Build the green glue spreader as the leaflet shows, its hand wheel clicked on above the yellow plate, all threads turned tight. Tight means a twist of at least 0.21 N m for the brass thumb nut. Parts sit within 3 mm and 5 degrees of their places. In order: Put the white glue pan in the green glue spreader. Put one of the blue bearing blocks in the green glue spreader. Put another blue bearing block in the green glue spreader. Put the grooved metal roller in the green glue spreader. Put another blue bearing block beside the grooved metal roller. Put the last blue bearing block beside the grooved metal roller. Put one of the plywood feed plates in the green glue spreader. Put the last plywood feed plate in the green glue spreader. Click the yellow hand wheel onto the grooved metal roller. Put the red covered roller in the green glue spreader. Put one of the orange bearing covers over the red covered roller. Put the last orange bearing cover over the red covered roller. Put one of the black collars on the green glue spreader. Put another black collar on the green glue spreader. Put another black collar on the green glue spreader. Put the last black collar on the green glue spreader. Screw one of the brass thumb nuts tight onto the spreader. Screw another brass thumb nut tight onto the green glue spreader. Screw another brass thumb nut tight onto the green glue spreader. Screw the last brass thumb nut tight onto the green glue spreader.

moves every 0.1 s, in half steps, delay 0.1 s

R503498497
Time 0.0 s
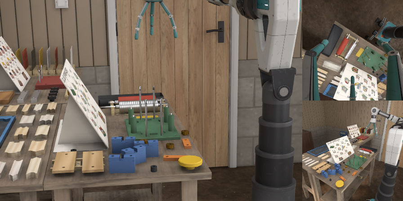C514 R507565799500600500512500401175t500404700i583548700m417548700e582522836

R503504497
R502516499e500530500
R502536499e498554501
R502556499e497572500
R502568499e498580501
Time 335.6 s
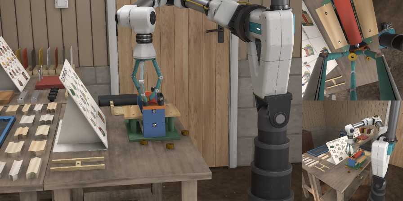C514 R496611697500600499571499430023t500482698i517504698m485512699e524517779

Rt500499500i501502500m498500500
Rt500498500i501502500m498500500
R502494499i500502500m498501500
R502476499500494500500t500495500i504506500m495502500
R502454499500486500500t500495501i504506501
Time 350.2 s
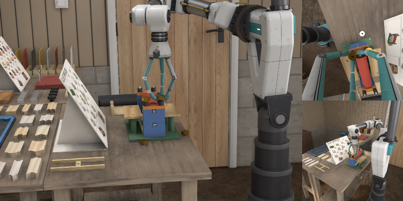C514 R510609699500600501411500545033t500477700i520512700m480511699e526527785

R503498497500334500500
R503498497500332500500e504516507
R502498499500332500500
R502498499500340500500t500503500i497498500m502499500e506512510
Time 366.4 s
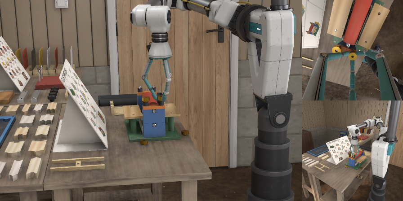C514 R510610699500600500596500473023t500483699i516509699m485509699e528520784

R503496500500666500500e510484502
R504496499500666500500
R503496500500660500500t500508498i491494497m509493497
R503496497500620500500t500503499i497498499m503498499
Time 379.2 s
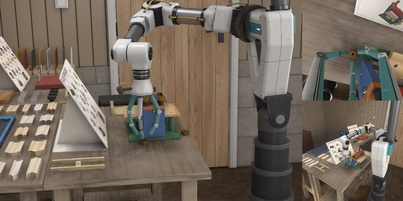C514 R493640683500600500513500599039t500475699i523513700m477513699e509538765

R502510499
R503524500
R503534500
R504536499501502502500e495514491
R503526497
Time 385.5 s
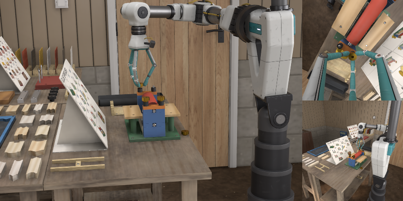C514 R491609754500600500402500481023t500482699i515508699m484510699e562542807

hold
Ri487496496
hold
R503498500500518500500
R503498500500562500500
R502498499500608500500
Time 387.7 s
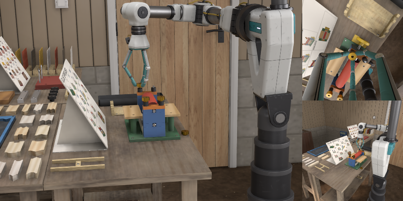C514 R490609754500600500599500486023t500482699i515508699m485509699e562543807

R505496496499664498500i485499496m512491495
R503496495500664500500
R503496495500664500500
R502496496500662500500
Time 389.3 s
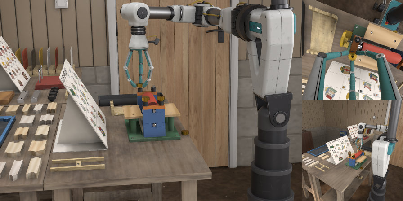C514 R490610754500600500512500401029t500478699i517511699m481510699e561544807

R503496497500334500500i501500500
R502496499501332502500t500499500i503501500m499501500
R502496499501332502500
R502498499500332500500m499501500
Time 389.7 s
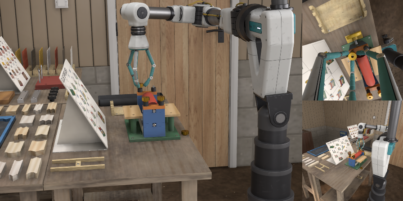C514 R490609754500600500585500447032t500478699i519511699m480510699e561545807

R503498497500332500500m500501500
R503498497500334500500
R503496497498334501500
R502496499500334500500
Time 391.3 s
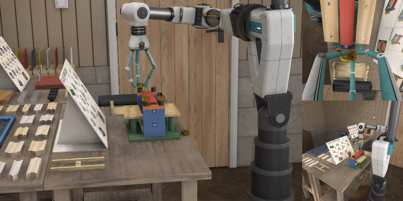C514 R490609754500600500401500513033t500477699i520512699m480511699e561546807

R503498497500394500500i496497500m504498500
R503498497500440500500t500504500i496497500
Rt500504500i496498500m504498500
Ri500499500m500501500
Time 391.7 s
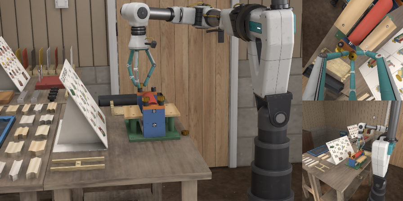C514 R490610754500600500405500468025t500481699i516510700m483509699e561546807

Rt500502499i495497498m505498498
Rt500506498i490493496m511495496
Rt500509497i485491495m515492495
Ri486491495
R503496497500518500500t500509497m514494496
R503496497500564500500i487492495
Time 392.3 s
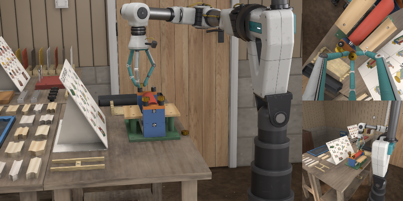C514 R490610754500600500406500467023t500482699i515509699m484508699e561546807

R503496497500612500500
R503496497500646500500t500507498i488494496m511495496
R503496497500660500500t500505499i490495497m508495498
R503496497500664500500m508495497
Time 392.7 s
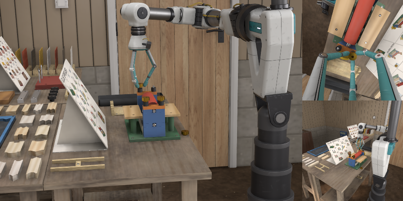C514 R490610754500600500402500522023t500482699i515509699m485509699e561547807

R503496497500666500500t500507498i488494496m510494497
R502496499500668500500t500508497i487494495m512494496
R502496499500668500500t500509497i485493494m513493495
R502496499500668500500
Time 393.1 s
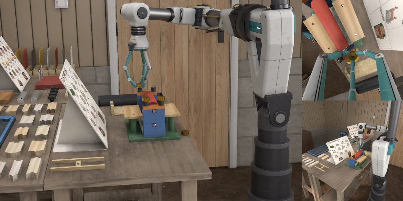C514 R490610754500600500455500589023t500482699i516509699m485509699e561547807

R503496497500668500500
R503496497500668500500
R503496497500668500500
R502496499500668500500e505496503
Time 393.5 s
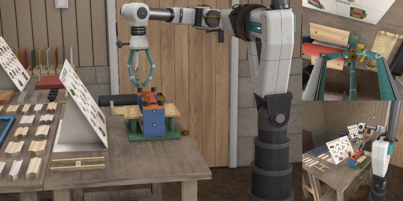C514 R490610754500600499541500591023t500482699i515508699m485509699e561547807

R502496499500668500500
R502494499500668500500
R502494499500666500500
R503496497500666500500
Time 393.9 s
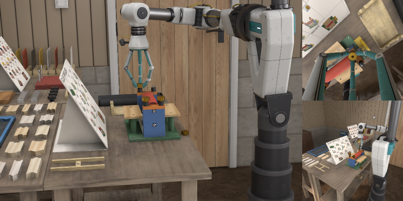C514 R490610754500600499597500525023t500482699i515509699m485509699e562547807

R503496497500668500500
R503494497502668499500
R503494497500668500500
R503494497500668500500
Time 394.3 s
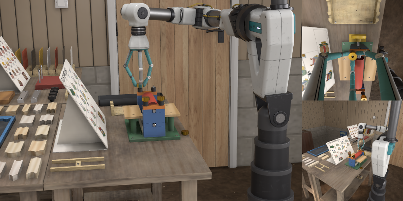C514 R490610754500600499580500440023t500482699i515509699m485509699e561547807

R503494497500668500500e504492505
R503494497500668500500
R503494497500666500500
R503494497500666500500
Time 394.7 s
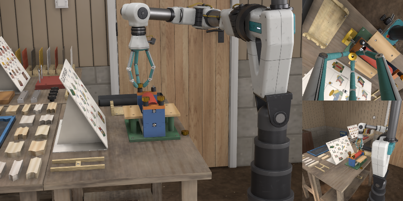C514 R490610754500600500504500400023t500482699i515509699m485509699e562546807

R503494497500650500500t500505498i491496497m507496497
R503496497500606500500t500501500i498499500m501499500
R503496497500542500500t500499500i501500500m499500500
R503496497500462500500t500499500i501501500m499501500
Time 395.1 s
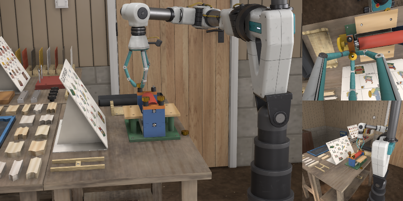C514 R490610754500600500436500423025t500481699i516509700m484509699e561546807

R503498497500398500500t500498500i501501500m498501500
R502498499500358500500t500498500i502501500
R502498499500340500500
R502496499500336500500t500500499
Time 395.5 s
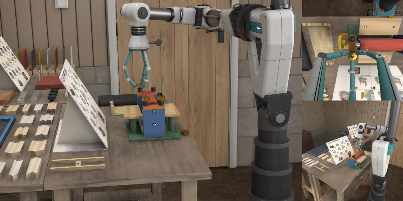C514 R490610754500600500479500402029t500479699i518510700m482510699e562547807

R503498497500334500500t500499500i501501500m499501500
R503498497500334500500i501501500
R502498499501332502500m499501500
R502496499501332502500t500499501
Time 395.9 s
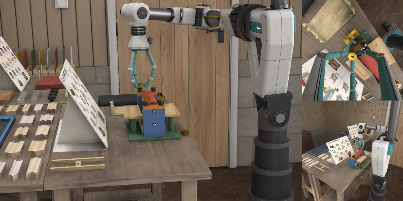C514 R490610754500600499571499429032t500478699i520511700m481511699e561547807

R502496499501332502500
R503496497500332500500e503494503
R503498497500334500500
R503498497500334500500
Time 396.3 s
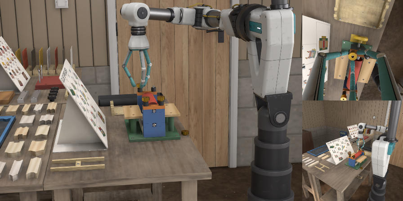C514 R490610754500600500600500500033t500477700i520511700m480511699e561547807

R503498497500334500500
R502496499500332500500
R502496499500332500500
R502496499500332500500
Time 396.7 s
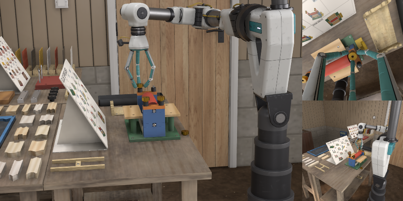C514 R490610754501600500563500577033t500477700i520511700m480511699e561547807

R503498497500332500500
R503498497500332500500
R503498497500334500500
R502496499498334501500
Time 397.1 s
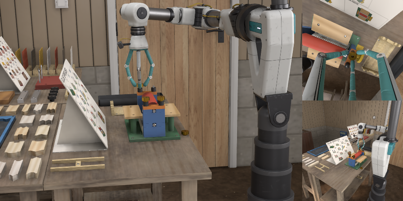C514 R490610754501600500479500598033t500477700i520511700m480511699e561547807

R503496497500334500500
R502498499500332500500e505494503
R503498497500332500500
R502498499500332500500
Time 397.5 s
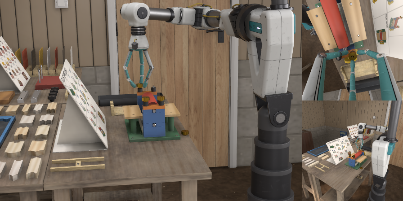C514 R490610754500600500411500546033t500477700i520511700m480511699e561547807

R503496497500350500500t500505500i495498500m504498500
R503498497500394500500i495497500
R503498497500440500500t500505500i495497500m504497500
Rt500501499i498499499m502499499
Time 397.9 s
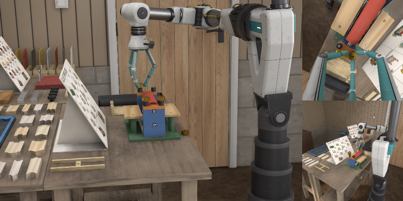C514 R490610754500600500404500473026t500481700i516510700m483510700e561547807

Rt500505498i493495497m507496497
Rt500509497i489492495m513494496
R502496499t500511497i487490495m515493495
hold
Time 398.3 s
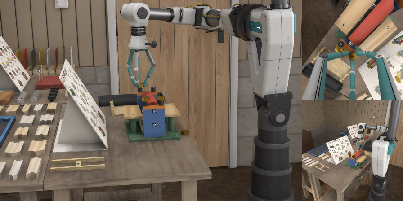C514 R490610754500600500406500467023t500483699i515510699m484509699e561547807

hold
hold
Rm513493496
R503494497
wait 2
R502494499500550500500
R502494499500600500500
R503494497500642500500
R503494497500658500500
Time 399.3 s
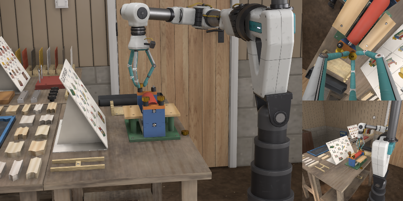C514 R490610754500600500400500495023t500482699i516508699m486510699e561547807

R503494497500664500500
R503494497500666500500i485492495m511491496
R502494496500666500500
R502494496501668502500
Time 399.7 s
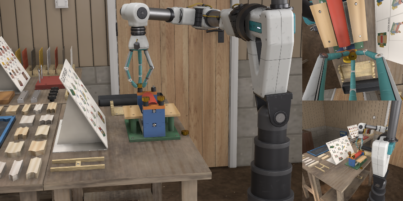C514 R490610754501600500431501573023t500482699i516508699m485510699e561547807

R503494497501668502500e503494503
R503494497500668500500
R502494499500668500500
R502494499500668500500
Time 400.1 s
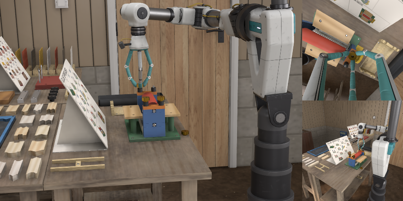C514 R490610754500600500514500599023t500482699i515509700m485509700e561547807

R502494499500668500500
R503494497500666500500
R503494497500666500500i487492495m512491495
R503494497500666500500
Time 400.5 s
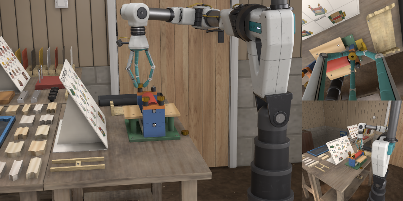C514 R490610754501600499586500552023t500482699i515509700m484509700e561547807

R502494499500668500500
R502494499500668500500
R502494499500668500500
R502494499502668499500e501496502
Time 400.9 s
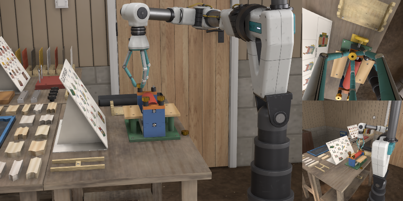C514 R490610754500600499594499466023t500482699i515509700m484509700e562547807

R502494499502668499500
R502494499502668499500
R502494499500668500500
R503494497500668500500
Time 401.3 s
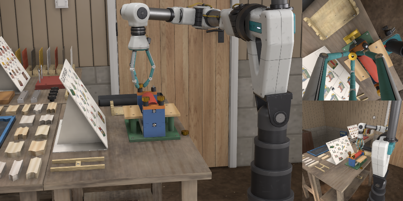C514 R490610754500600499532499405023t500483699i515509700m484509700e561547807

R503494497500666500500
R503494497500658500500t500507498i490493496m509493496
R503494497500620500500t500502499i496498499m503498499
R503496497500566500500t500499500i500501500m499500500
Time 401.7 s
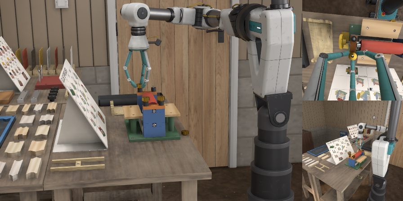C514 R490610754500600499449499414023t500482699i516509700m485509699e562547807

R503496497500484500500t500499500i501501500m499501500
R503496497500414500500t500499500i501501500m498501500
R502498499500366500500t500498500i502501500m498501500
R502498499500344500500t500497500i503501500m497501500e503494503
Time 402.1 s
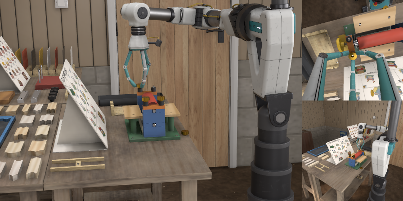C514 R490610754500600499454499411027t500480699i517510700m483511700e562547807

R502498499501336502500m498501500
R503496497501334502500t500499500i502501500
R503496497501334502500
R503498497500334500500
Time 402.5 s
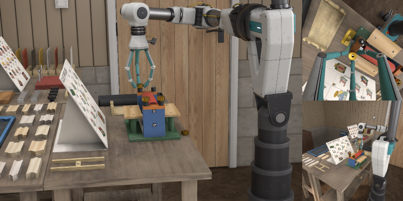C514 R490610754500600499538499407033t500478699i520511700m480512700e562546807

R502498499500332500500t500499500
R503498497500332500500
R503498497501332502500i500500499
R503496497501332502500
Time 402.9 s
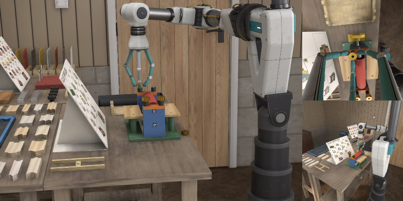C514 R490610754501600499596499471034t500477699i520512700m480512700e561547807

R503496497501334502500
R502496499500334500500
R502498499500334500500
R502498499500332500500
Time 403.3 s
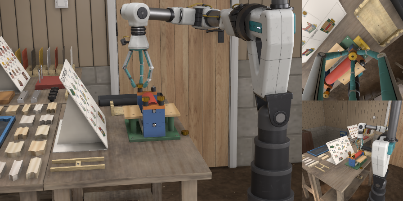C514 R490610754500600500583500556034t500477699i520512699m480512700e561547807

R503498497500332500500e505494503
R503496497500332500500
R503496497500332500500
R503496497500334500500
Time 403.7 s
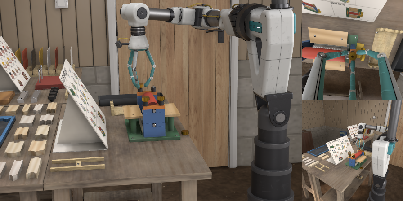C514 R490610754500600500508500600034t500477699i520512699m480512700e561547807

R502498499500334500500
R502498499500334500500
R502498499500332500500
R503496497500332500500
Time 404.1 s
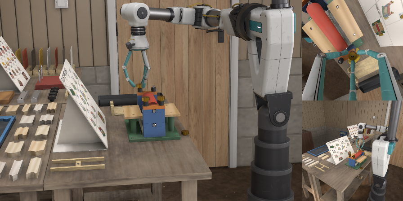C514 R490610754500600500428500569034t500477699i520512699m480512700e561547807

R503496497500332500500
R503498497500340500500t500502500i498499500m503498500
R502498499500380500500t500504500i496498500m505497500
R502498499500428500500t500504500
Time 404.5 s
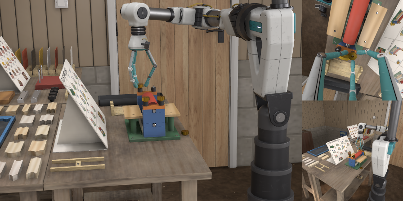C514 R490610754500600500401500489031t500478699i519511699m482511700e561547807

R502496499500468500500t500504500i496498500m504497499
Rt500504500i496498500m501499499
Rt500503499i496497499m506497498
Rt500507497i491494496m511494496
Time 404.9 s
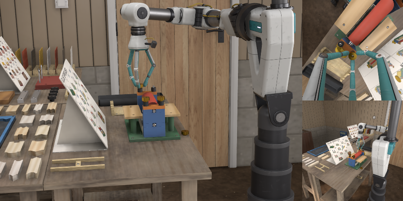C514 R490610754500600500405500467025t500481700i516510700m484509700e561547807

Rt500510496i487491494m516491494
Rm515492495
R503496497500508500500
R503496497500548500500i488492496
R503496497500596500500
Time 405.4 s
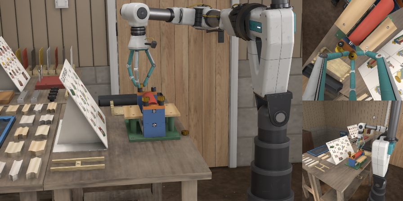C514 R490610754500600500405500469022t500482699i515510699m486509699e561547807

R503496497500636500500
R503496497500656500500m512491495
R503496497500664500500
R503496497500668500500
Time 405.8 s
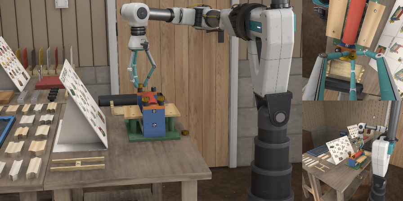C514 R490610754500600500407500536022t500482699i516509699m486510699e561547807

R502496496500668500500
R502496496500668500500
R502496496502668499500i486494495m512490495
R502496496502668499500
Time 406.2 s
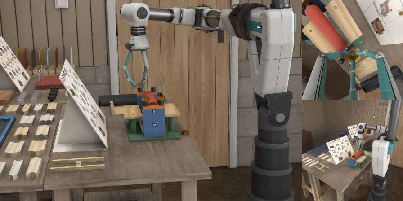C514 R490610754501600500469501595022t500482699i516509699m486509699e561548807

R500496497501668502500
R500496497501666502500
R502496499501666502500
R502496499500668500500e505492503
